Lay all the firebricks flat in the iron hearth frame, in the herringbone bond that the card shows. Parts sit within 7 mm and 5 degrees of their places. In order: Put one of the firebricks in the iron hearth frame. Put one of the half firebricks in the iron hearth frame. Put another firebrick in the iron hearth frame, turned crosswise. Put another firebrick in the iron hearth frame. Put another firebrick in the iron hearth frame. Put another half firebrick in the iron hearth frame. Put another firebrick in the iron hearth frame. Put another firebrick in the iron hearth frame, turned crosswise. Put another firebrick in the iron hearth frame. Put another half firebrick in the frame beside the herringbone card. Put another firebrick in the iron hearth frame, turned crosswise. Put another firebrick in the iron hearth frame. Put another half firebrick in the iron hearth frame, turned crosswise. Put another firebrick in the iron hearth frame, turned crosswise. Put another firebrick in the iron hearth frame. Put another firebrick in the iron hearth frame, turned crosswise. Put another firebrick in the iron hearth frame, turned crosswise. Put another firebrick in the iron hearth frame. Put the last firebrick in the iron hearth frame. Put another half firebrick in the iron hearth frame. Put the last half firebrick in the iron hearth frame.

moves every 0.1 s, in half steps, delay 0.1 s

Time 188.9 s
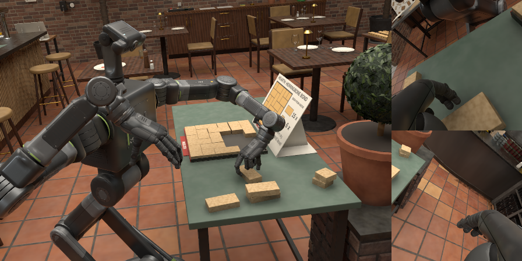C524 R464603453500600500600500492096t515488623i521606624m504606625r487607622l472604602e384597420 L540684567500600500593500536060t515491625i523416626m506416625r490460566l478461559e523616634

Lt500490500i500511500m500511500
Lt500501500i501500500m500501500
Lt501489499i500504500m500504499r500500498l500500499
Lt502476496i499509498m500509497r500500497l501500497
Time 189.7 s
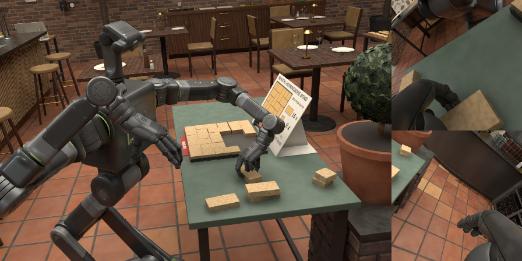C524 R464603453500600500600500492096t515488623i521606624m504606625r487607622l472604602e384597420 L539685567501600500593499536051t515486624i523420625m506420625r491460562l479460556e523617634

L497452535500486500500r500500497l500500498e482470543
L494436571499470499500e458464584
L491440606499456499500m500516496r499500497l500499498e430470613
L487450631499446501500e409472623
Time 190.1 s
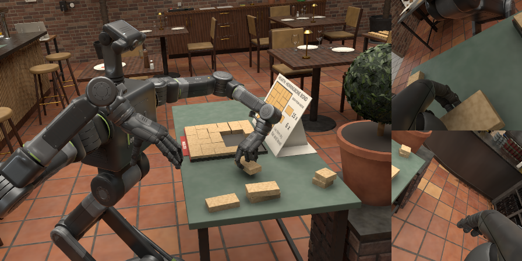C524 R464603452500600500600500492096t515488623i521606624m504606625r487607622l472604602e383597420 L539675580501600500585499553051t515487624i524421626m506421625r490460559l479460553e515611648

L488462636499444501500
L488474639499442501500t502468493r500499498l500499499
L489480635500444500500
L488486636501444501500
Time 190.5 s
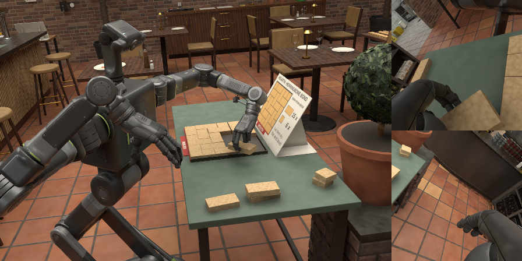C524 R464603453500600500600500492096t515488623i521606624m504606625r487607622l472604602e383597420 L537670608501600499558500581051t515487624i524421626m506421625r490459557l478459551e494606670

L489490638501442501500r500498499
L489496640500442500500e393484547
L491500639500442500500
L489508632500444500500
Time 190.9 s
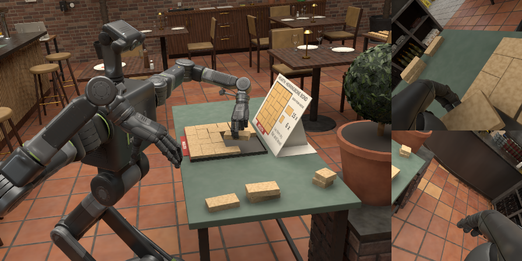C524 R464603453500600500600500492096t515488623i521606624m504606625r487607622l472604602e383597420 L534669636501600499522501598051t515487624i524421626m506421625r490457556l478459551e473603680

L490514628501446501500
L492524599503458500500
L495528567501472499500
L498518528
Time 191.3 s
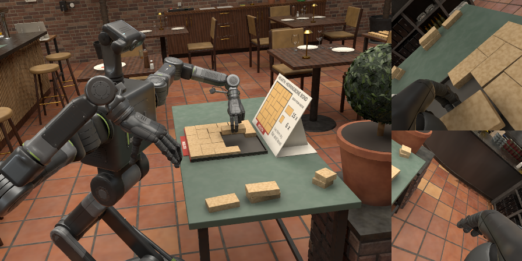C524 R464603453500600500600500492096t515488623i521606624m504606625r487607622l472604602e383597420 L533674656501600500492500600051t515487624i524421626m506421625r490457556l478459551e463601682

L500504508500496500500
hold
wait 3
L501496496
L503496494
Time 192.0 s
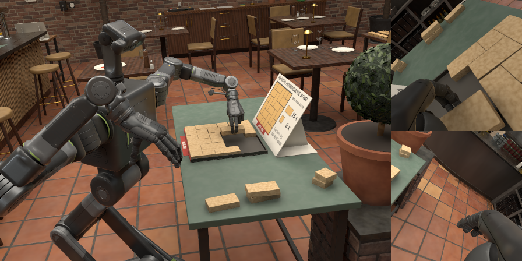C524 R464603453500600500600500492096t515488623i521606624m504606625r487607622l472604602e383597420 L533675658501600500490500600051t515487624i524421626m506421625r490457556l478459551e462601682

L504496493
hold
hold
hold
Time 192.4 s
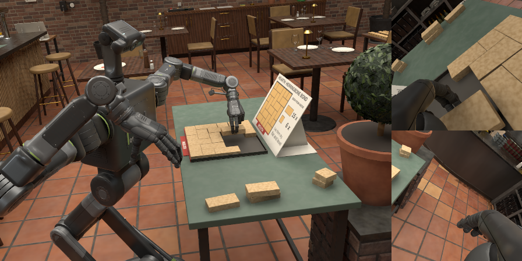C524 R464603453500600500600500492096t515488623i521606624m504606625r487607622l472604602e383597420 L533675657501600500490500600051t515487624i524421626m506421625r490457556l478459551e463601682

L500512497
L500526497501500501500
L501532499
L501528499
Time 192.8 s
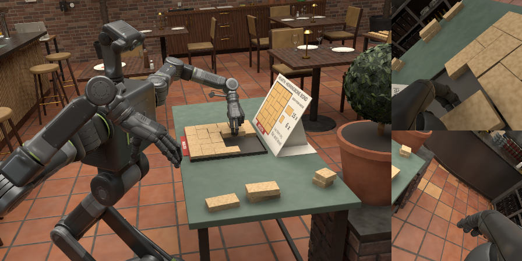C524 R464603453500600500600500492096t515488623i521606624m504606625r487607622l472604602e383597420 L533680657500600500490500600051t515487624i524421626m506421625r490457556l478459551e464601682

L500520497
L500512497
L500506497
L501502499
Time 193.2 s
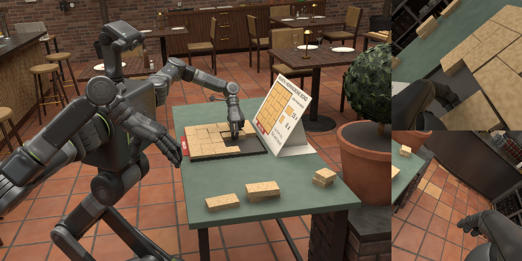C524 R464603453500600500600500492096t515488623i521606624m504606625r487607622l472604602e383597420 L533683657500600500490500600051t515487624i524421626m506421625r490457556l478459551e466602681

L500500497
hold
L500496497
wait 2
L501500499t501484498i499508499m500508498
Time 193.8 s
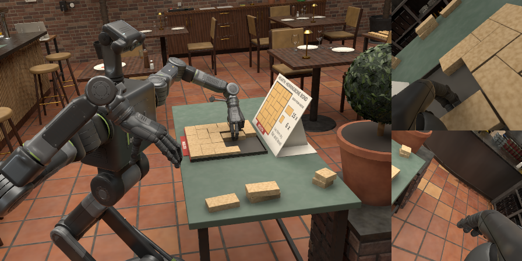C524 R464603453500600500600500492096t515488623i521606624m504606625r487607622l472604602e383597420 L533684657500600500490500600051t515487624i524421626m506421625r490457556l478459551e466602681

L501500499500498500500t499500500i500501500m500501500
Lt500501500i500499500m500499500
L500498497501500501500t500501500i500498500m500498500
L501492496511500502500t500501500i500498500m500498500
L501488493524500503500t500502500i500497500m500498500
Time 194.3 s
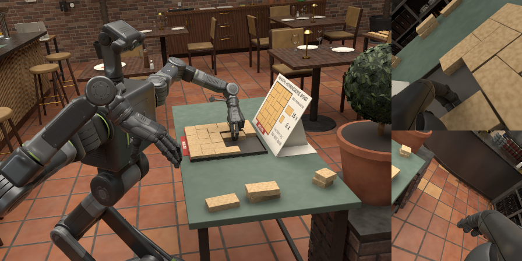C524 R464603453500600500600500492096t515488623i521606624m504606625r487607622l472604602e383597420 L533684657500600503490497599056t515490625i524419626m506418626r490457556l478459551e466601681

L500484492530500503500t500506500i500494500m500495500r500500503l500501502
L500486494530500503500t500504500i500496500m500496500r500501504l501502505
L500490506520500502500t500501500r500502507l500501504
L498496517
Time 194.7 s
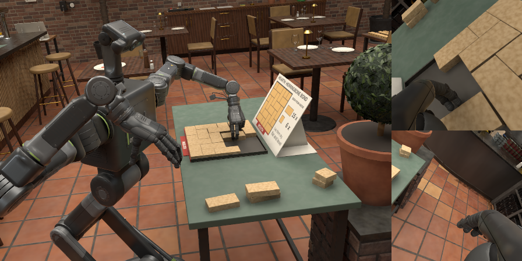C524 R464603453500600500600500492096t515488623i521606624m504606625r487607622l472604602e383597420 L533681657498598521490479597065t515494625i524414626m507414626r490459561l479460555e465599681

L498498526r500499503l500500502
L498498528i500501500r500500502
L499498524r500500502l500500502
L499498516m500502500r500501502l500500502
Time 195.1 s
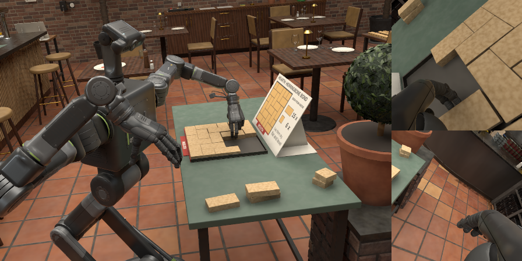C524 R464603453500600500600500492096t515488623i521606624m504606625r487607622l472604602e383597420 L532681662498598521490478597065t515493625i524413626m507413626r490459564l478460557e465599681

Li500502500
Lm499502499
L500500500i499502499
Li499503499l501501501
Lm500503500
L501494499t500505500i500497500m500497500
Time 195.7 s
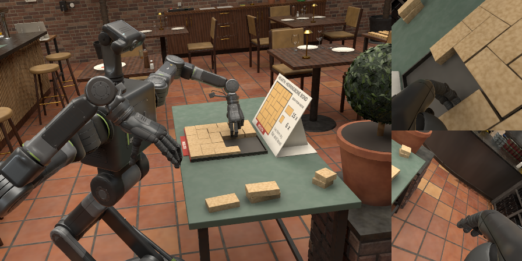C524 R464603453500600500600500492096t515488623i521606624m504606625r487607622l472604602e383597420 L532681663498598521490479597065t515493625i523413625m506413625r490460566l479461559e464599681

L503484494i500496501m500496500
L504470481i500495501m500496500
L504452463497500500500i500498500e490502502
L508442436493500499500e493504502
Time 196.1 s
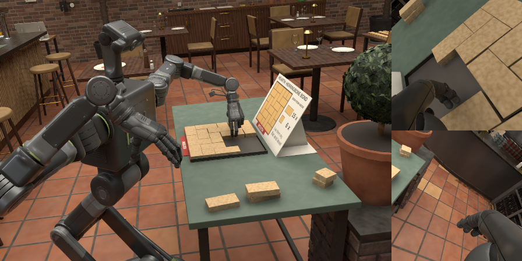C524 R464603453500600500600500492096t515488623i521606624m504606625r487607622l472604602e383597420 L532678663498598522490478597073t515497625i523409626m506409625r490460566l479461560e464599682

L514444403489500498500e503506500
L517454376486500498500
L517466365484500499500
L518472361483500501500
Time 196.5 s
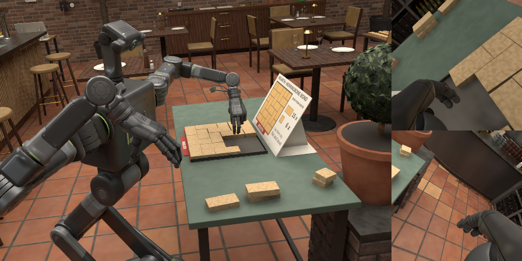C524 R464603453500600500600500492096t515488623i521606624m504606625r487607622l472604602e383597420 L534668646499599515489485598074t515498625i523409625m506409625r490460566l479461560e464599682

L517480362483500498500
L517486362483500498500
L517488362487500499500
L516492359492500500500
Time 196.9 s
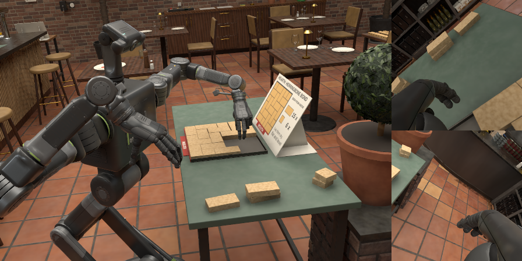C524 R464603453500600500600500492096t515488623i521606624m504606625r487607622l472604602e383597420 L537664614500600503490497599074t515498625i523409625m506409625r490460566l479461560e477602678

L518494358
L518498358
L518498358499500499500
L516502359e599518426
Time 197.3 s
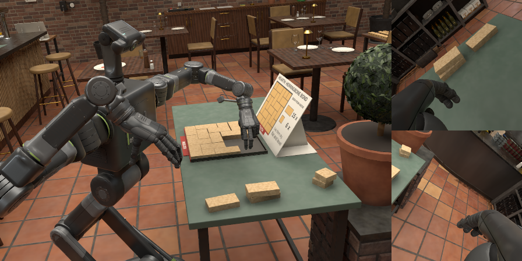C524 R464603453500600500600500492096t515488623i521606624m504606625r487607622l472604602e383597420 L540663590499600501490499599074t515498625i523409625m506409625r490460566l479461560e491606671

L516504359e596514418
L518508361e592512408
L516512359e584516401
L517516362e577516391
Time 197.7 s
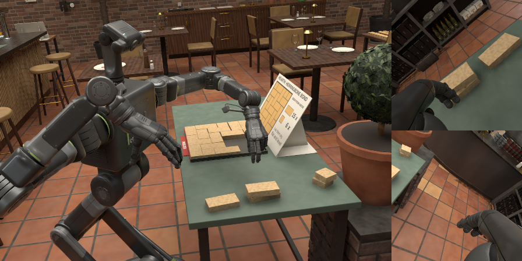C524 R464603453500600500600500492096t515488623i521606624m504606625r487607622l472604602e383597420 L544664558499600501490499599074t515498625i523409625m506409625r490460566l479461560e515610650

L517522368e566518389
L515530385e549520401
L510536419e530520427
L507532454
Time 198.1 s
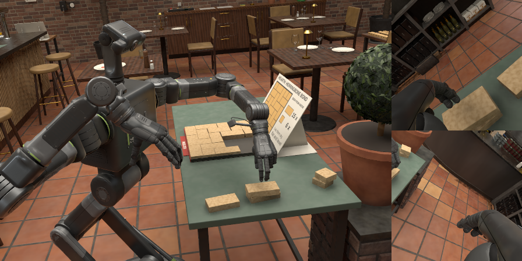C524 R464603453500600500600500492096t515488623i521606624m504606625r487607622l472604602e383597420 L546668535499600501490499599074t515498625i523409625m506409625r490460566l479461560e524613633

L504518484
hold
hold
hold
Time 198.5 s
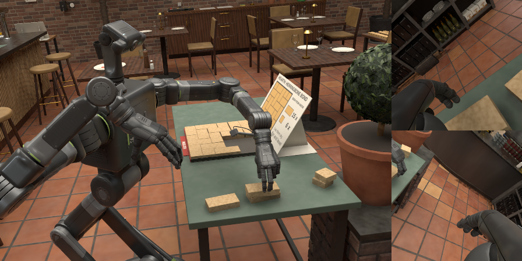C524 R464603453500600500600500492096t515488623i521606624m504606625r487607622l472604602e383597420 L547673529500600500490500599074t515498625i523409625m506409625r490460566l479461560e526615627

hold
hold
L499498504
L499498507
hold
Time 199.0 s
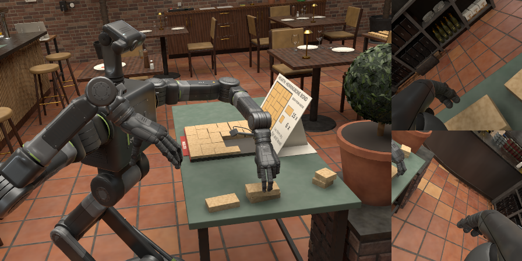C524 R464603453500600500600500492096t515488623i521606624m504606625r487607622l472604602e383597420 L547673529500600500490500599074t515498625i523409625m506409625r490460566l479461560e526615628

hold
hold
L496518499t500497500i500505500m500504500
L494536497499502499500t500491500i500511500m500510500
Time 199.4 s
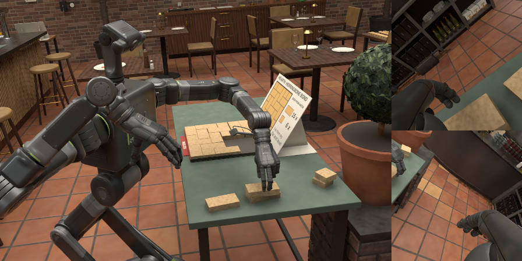C524 R464603453500600500600500492096t515488623i521606624m504606625r487607622l472604602e383597420 L547673530500600500490500599074t515498625i523409625m506409625r490460566l479461560e525615628

L494534497t500489500i500513500m500512500
L497518500t500490500i500513500m500512500
L500506500t500490500i501500500m500505500
Lt501496500i500502500m500501500
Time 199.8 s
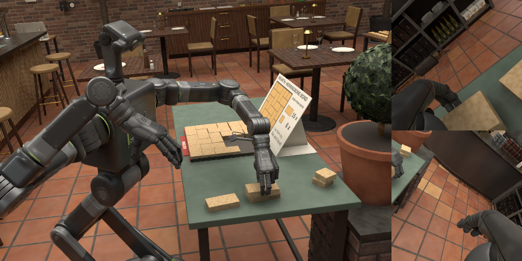C524 R464603453500600500600500492096t515488623i521606624m504606625r487607622l472604602e383597420 L546678529501600500491500600054t515489625i524420625m506420625r490460566l479461560e525618627

Lt501484498i499507499m500506498r500500498l500499498
Lt502473495i498514498m500512497r500500497l501500497
L500500503t502471494i499515498m500514497l501500497
Lt503469493i499518497m500516496r500500497l501500497
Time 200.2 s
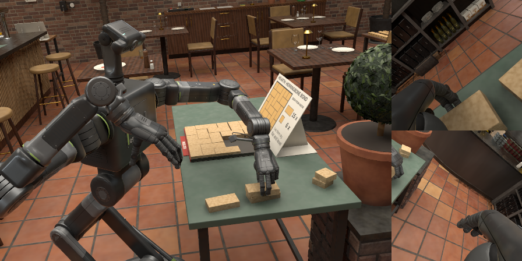C524 R464603453500600500600500492096t515488623i521606624m504606625r487607622l472604602e383597420 L546679529501600500491500600051t515487625i523420625m506420625r490460564l479461557e525618627

L500496503r500500497
L499484510500496500500l500500498
L497468524500490500500r500500497l500500498
L493452551500480500500
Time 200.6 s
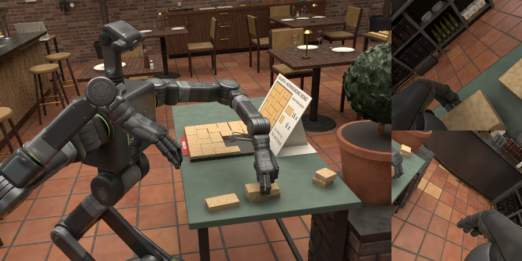C524 R464603452500600500600500492096t515488623i521606624m504606625r487607622l472604602e383597420 L546678530500600500489500599051t515487625i524421625m506421625r490460560l479461555e525617629

L487446587500466500500r500499497l500499498
L483454615500454500500
L480464629499448501500
L480476632499448501500r499499499l500499499
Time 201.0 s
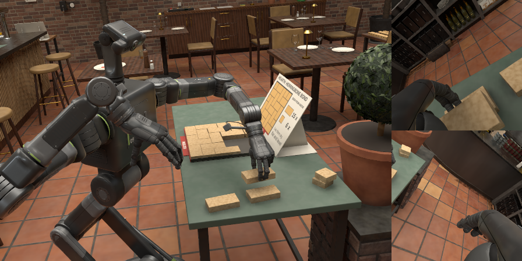C524 R464603453500600500600500492096t515488623i521606624m504606625r487607622l472604602e383597420 L544669548501600500465500594051t515487625i524421625m506421625r491459557l479460552e515612649

L480484632500446500500
L482488631500446500500
L482492631501446501500r500499499l500499499
L483494632501446501500
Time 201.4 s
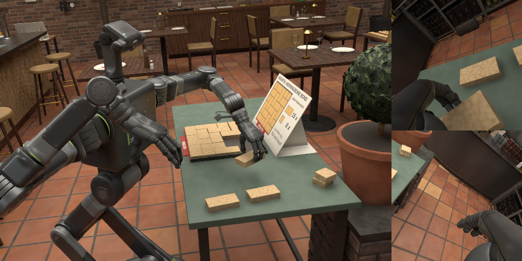C524 R464603453500600500600500492096t515488623i521606624m504606625r487607622l472604602e383597420 L541666571501600499437501577051t515487625i524421625m506421625r490458557l478459552e501609664

L483498632501446501500
L482500634501446501500e386470552
L482504631501448501500e387474542
L483508629501446501500e391478532
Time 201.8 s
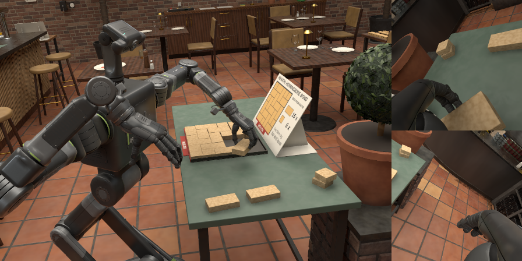C524 R464603453500600500600500492096t515488623i521606624m504606625r487607622l472604602e383597420 L537666597500600499413501549051t515487625i524421625m506421625r490458556l478458551e479603677

L483510629500446500500e397480519
L483518629501446501500e406484513
L484520622500450500500e418484506
L487526605501458501500e436492504
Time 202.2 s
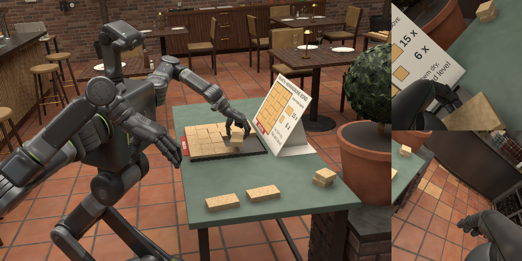C524 R464603453500600500600500492096t515488623i521606624m504606625r487607622l472604602e383597420 L534669627500600499400500509051t515487625i524421625m506421625r490458556l478458551e454598683

L490532575501468501500
L497526541501482501500
L499514516
hold
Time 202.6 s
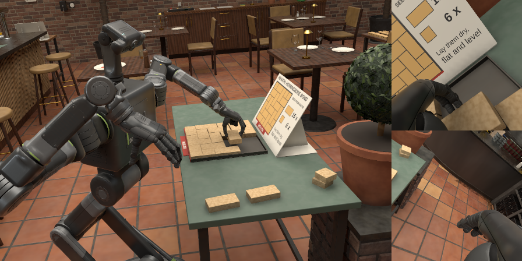C524 R464603453500600500600500492096t515488623i521606624m504606625r487607622l472604602e383597420 L532675641500600499401500490051t515487625i524421625m506421625r490458556l478458551e449598683

L500496497
hold
hold
hold
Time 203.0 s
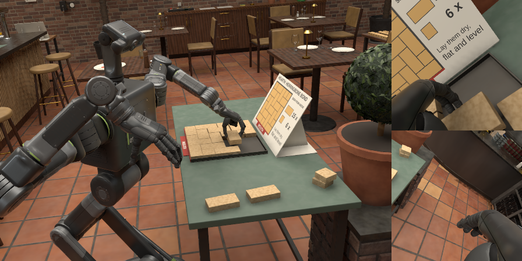C524 R464603453500600500600500492096t515488623i521606624m504606625r487607622l472604602e383597420 L532675641500600500401500490051t515487625i524421625m506421625r490458556l478458551e449598683

L504498496
hold
L503496494
hold
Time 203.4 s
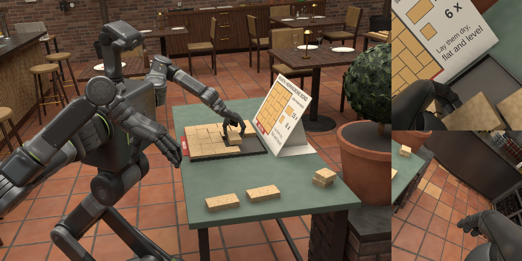C524 R464603453500600500600500492096t515488623i521606624m504606625r487607622l472604602e383597420 L532675640500600500401500490051t515487625i524421625m506421625r490458556l478458551e449598683

hold
L501498499
hold
L503506500500498500500
L504516501
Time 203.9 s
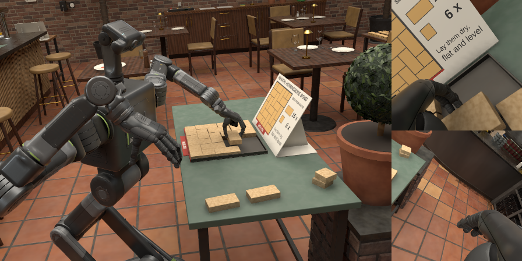C524 R464603453500600500600500492096t515488623i521606624m504606625r487607622l472604602e383597420 L532675640500600500401500490051t515487625i524421625m506421625r490458556l478458551e450598683

L504524501
L503526500
L501522499501500499500
L501516499
